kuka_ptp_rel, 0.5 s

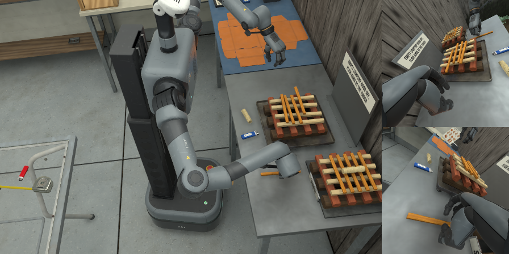R joints 28 69 -41 107 98 -58 -51, 511 -236 848, -1 -2 -100, 19 98 -2, 9, tips 17 28 107, 26 65 109, 6 44 75, -13 40 66. L joints 67 113 -78 141 92 -32 6, 463 266 1004, 1 0 -100, -77 63 -1, 25, tips 17 -26 124, 25 -67 125, 6 -68 124, -13 -40 67. Torso joints 663. Base. Camera 350 -1026 2100, -15 61 -77, 99 14 -9

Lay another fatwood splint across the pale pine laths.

R: PTP_REL {A1 -0.10, A2 -0.18, A3 -0.13, A4 -0.22, A5 -0.11, A6 0.14, A7 -0.21}
R: GRIP(9.6)
L: PTP_REL {A1 -1.39, A2 -20.60, A3 0.03, A4 -4.15, A5 -40.48, A6 -18.15, A7 58.11}
L: GRIP(24.9)
SET_torso({t1 2.3})
